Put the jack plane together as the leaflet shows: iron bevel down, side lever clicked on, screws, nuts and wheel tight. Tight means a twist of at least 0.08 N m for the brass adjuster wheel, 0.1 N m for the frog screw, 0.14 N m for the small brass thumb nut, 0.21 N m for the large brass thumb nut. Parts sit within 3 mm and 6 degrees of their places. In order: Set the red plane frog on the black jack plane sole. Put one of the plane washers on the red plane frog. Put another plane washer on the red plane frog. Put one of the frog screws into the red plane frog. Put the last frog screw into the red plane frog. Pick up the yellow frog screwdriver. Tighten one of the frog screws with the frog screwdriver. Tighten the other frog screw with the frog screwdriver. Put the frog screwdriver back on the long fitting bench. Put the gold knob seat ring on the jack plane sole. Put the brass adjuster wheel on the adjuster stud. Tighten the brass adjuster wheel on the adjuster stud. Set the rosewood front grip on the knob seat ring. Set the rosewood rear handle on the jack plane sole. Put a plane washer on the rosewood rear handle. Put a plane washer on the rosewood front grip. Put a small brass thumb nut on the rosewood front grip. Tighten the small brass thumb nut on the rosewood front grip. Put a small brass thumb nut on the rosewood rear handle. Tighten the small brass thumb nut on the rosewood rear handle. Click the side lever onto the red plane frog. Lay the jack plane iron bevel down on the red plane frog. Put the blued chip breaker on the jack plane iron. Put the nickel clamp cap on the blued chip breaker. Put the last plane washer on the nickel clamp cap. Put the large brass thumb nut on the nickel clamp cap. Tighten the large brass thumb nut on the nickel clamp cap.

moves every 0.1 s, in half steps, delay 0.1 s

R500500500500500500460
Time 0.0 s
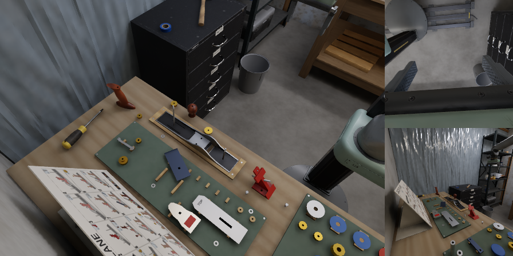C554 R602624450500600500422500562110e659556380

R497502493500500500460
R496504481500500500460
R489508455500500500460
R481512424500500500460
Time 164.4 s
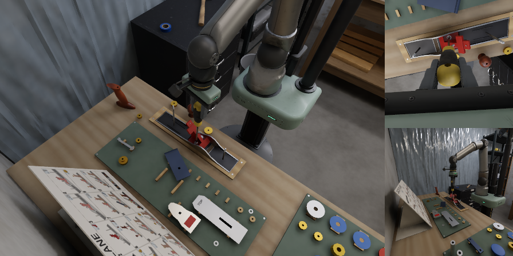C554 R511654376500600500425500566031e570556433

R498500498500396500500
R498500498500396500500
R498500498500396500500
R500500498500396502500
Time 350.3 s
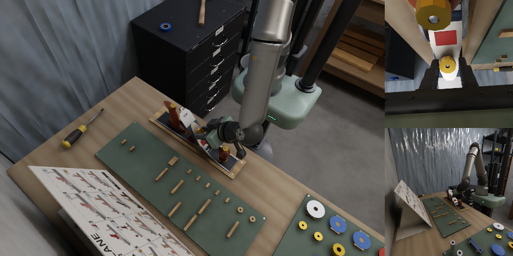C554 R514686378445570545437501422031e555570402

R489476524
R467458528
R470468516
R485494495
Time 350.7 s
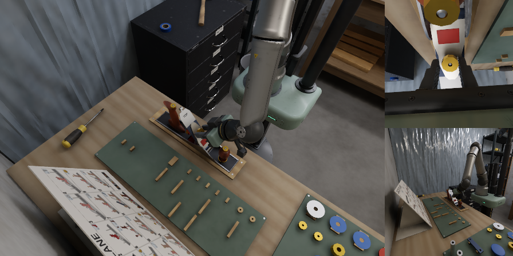C554 R513683380445571544438501422031e556568406

R511524476
R533542472e485528458
R529534480
R514510501
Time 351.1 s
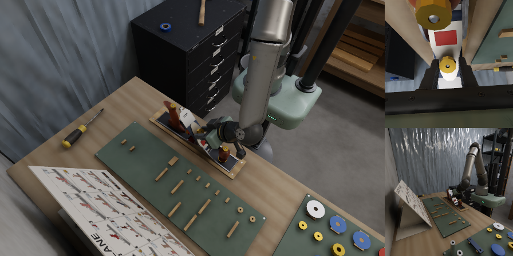C554 R514686378445570545438501422031e554570402

R491476525
R467458528
R470468516
R486492497
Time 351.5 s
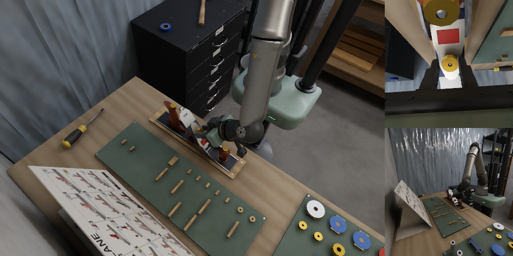C554 R513683380445571544438500422031e555568407

R511524476
R533542470
R529534480
R514510501
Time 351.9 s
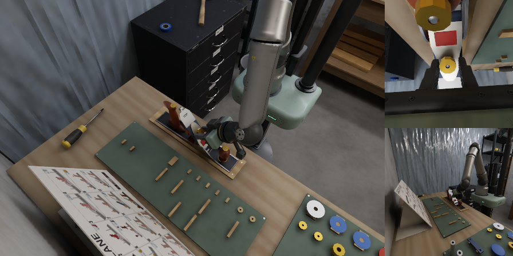C554 R514686378445570545437501422032e554570402

R489476524
R467458528
R470468516
R487492495
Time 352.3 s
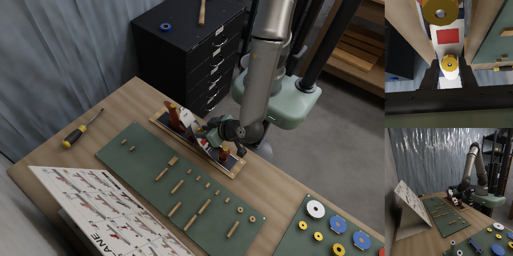C554 R512683380445571544438501422031e555568406

R511524476
R533544472
R529536480
R514510501
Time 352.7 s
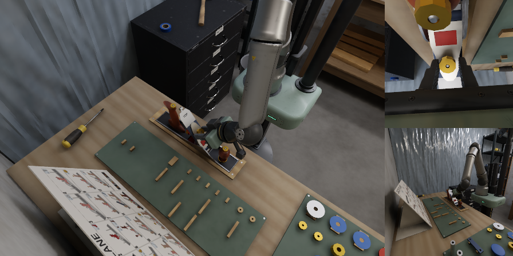C554 R514686378445570545437501422031e554570402

R489476524
R467456528
R470468516
R487494495
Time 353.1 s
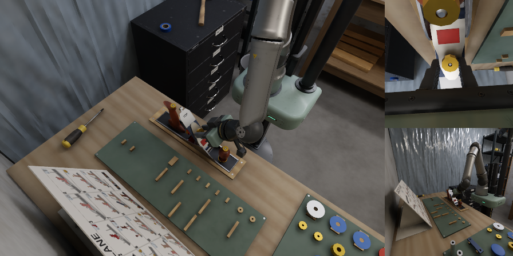C554 R512683381445571544438501422030e555568407

R511524476
R533542472
R529534482
R514510503
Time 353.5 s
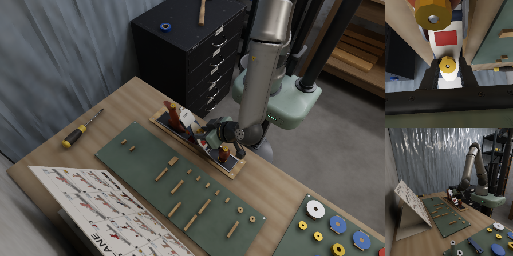C554 R514686378445571545438501422031e554570402

R489476524
R470458526
R472468516
R485492495
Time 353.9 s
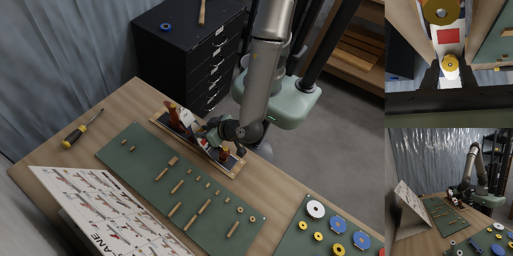C554 R512683381445571544438500422031e555568406

R509524475
R533542472
R529534482
R516514499
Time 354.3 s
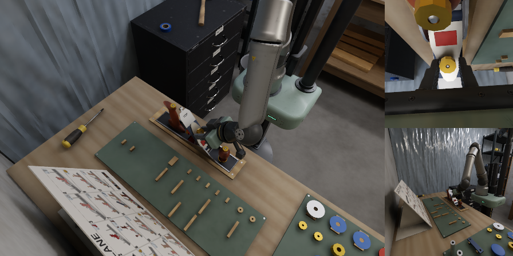C554 R514686378445571545438501422031e554570402

R509502508
hold
hold
hold
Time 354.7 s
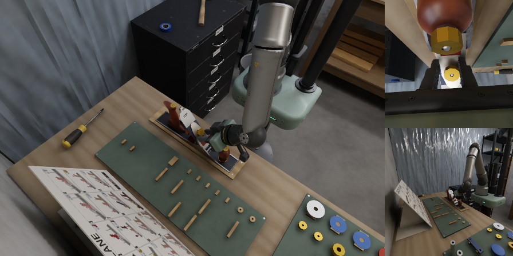C554 R516688378445571544438501422030e555571401

R481474514
R464454527
R470466518
R485494495
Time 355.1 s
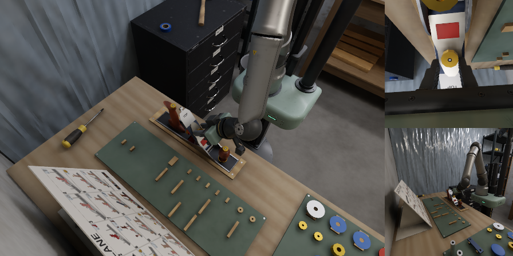C554 R511682381445571544438500422030e555568406

R511526476
R533544472
R529534482
R514508503
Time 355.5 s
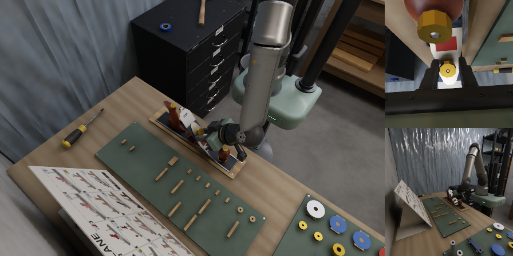C554 R515688377445571545438501422030e554571402

R489476524
R467458528
R470468516
R487494493
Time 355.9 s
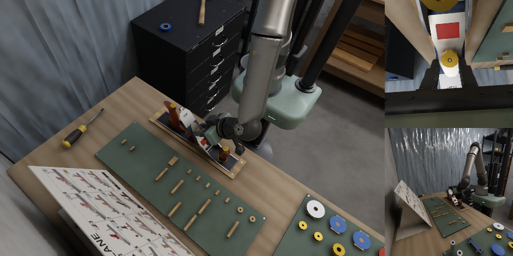C554 R511682382445571544438500422030e556568406

R511524476e485520474
R533542472
R529534482
R514510501
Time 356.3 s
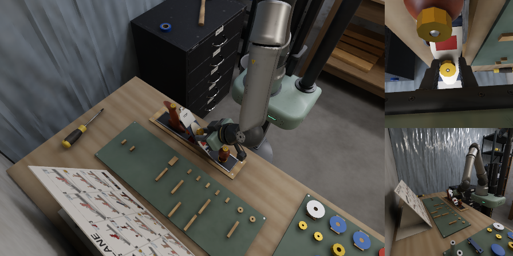C554 R515687377445570545438501422031e553571403

R489476524
R469456528
R472468516
R484494497
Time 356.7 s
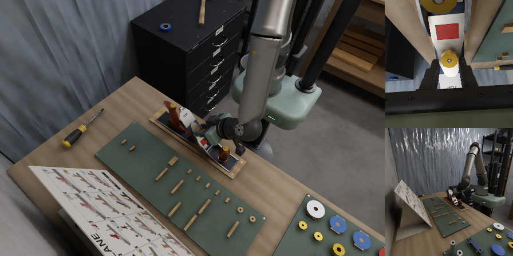C554 R512682381445571544438501422030e555568407

R509524475
R533542472
R534538477
R517514498
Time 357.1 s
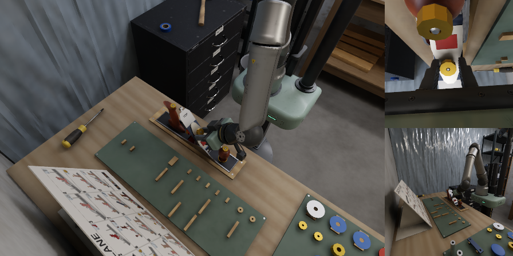C554 R515687378445570546437502422031e554571403

R496488511
R481478510
R484484507
hold
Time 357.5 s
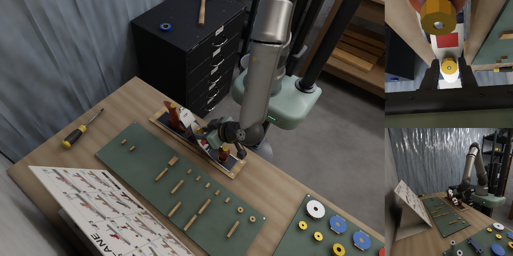C554 R513685379445571545438501422030e554570404

hold
R500500500500500500496
hold
R500500498500500500496
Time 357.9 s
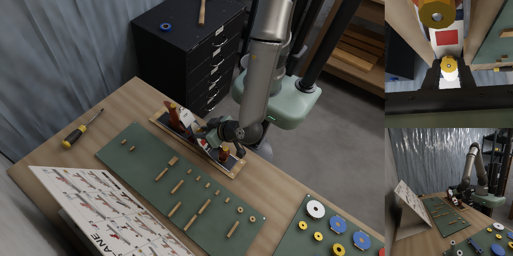C554 R513685379445571544438501422027e554569405

hold
R500500500500500500496
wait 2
R500500498480526516500
R500500500460550532500
R500500500453558537500
R498500500456556533500
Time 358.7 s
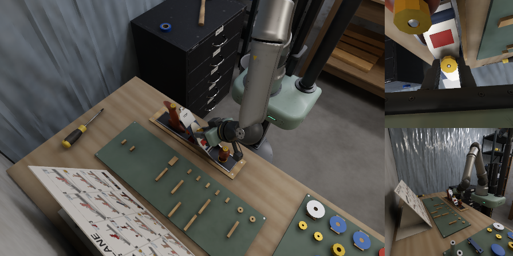C554 R513685379445570544425482436027e556569404

R500500500473534521500
R500500498492510509506
hold
hold
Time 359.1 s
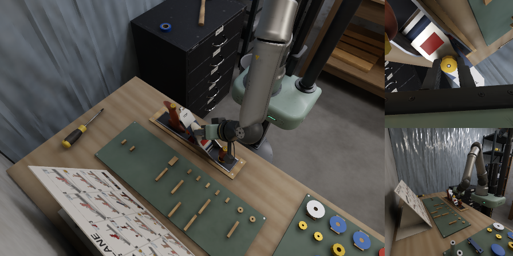C554 R513685379445571544417458463026e557569403

hold
hold
R500500500480526516500
R500500500463546529500
R500500500473532521500
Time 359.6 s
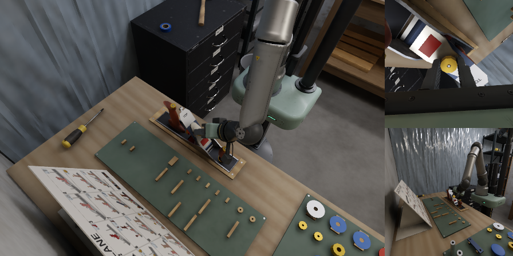C554 R513685379445570545417448479027e558569403

R500500500490512508506
hold
R500500500500500500506
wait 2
R500500500500500500515
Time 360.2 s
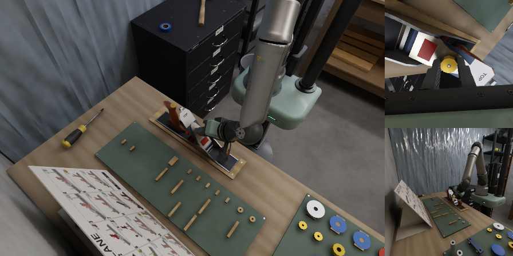C554 R513685379445570544419442491027e559569403

R500500500500500500511
hold
hold
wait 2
R513482488
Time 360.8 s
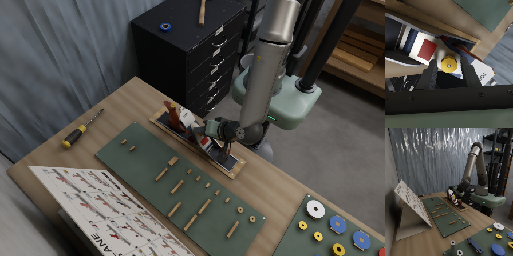C554 R513685379445570544419442491038e559569403

R525464479498500498500
R526450483491506494500
R518444492484516488500
R508442502475524482500
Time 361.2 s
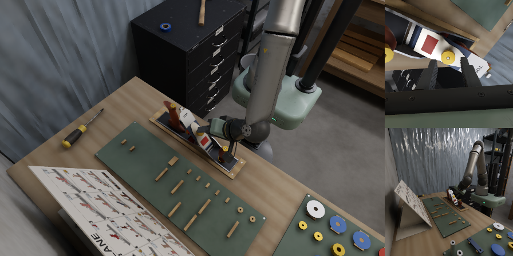C554 R517678376447573543418444494038e562566407

R498444508470528479500
R495444513466530478500
R494442511464530476500
R494440511466530476500
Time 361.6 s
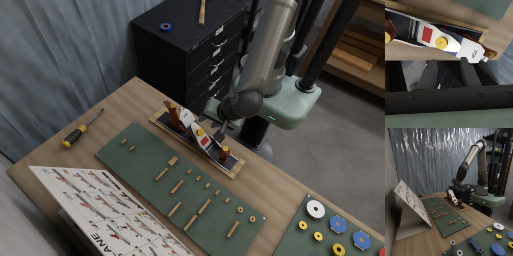C554 R518665377467588534412458523038e566559424

R492442510466530476500
R492446510466530476500
R494454509466528478500
R494484507475522484500
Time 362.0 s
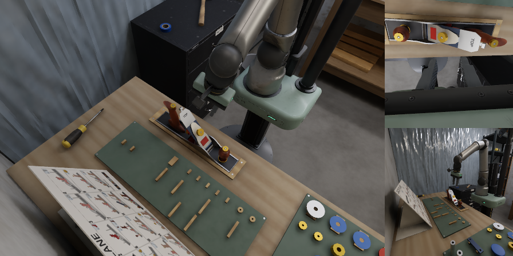C554 R516652380490599513416484551038e572556437

R495512505484514488500
R498516502
R500506502498502498500
hold
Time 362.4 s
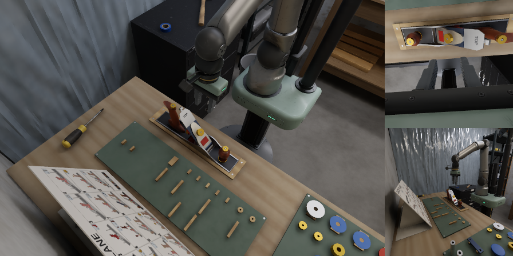C554 R515651381500600500421500562038e574555439

hold
R500500500
hold
hold
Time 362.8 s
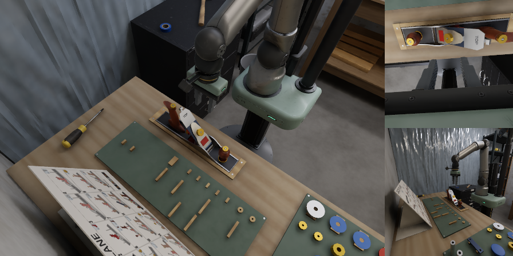C554 R515652381500600500422500562038e573555439

hold
hold
hold
hold
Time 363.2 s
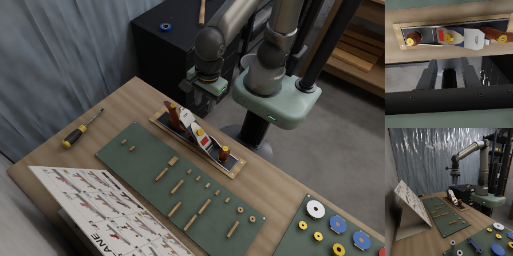C554 R515652381500600500422500562038e573555439

hold
hold
hold
hold
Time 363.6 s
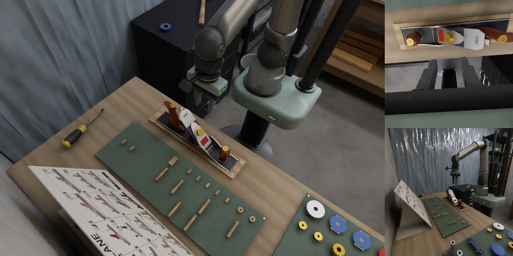C554 R515652381500600500422500562038e573555439

done
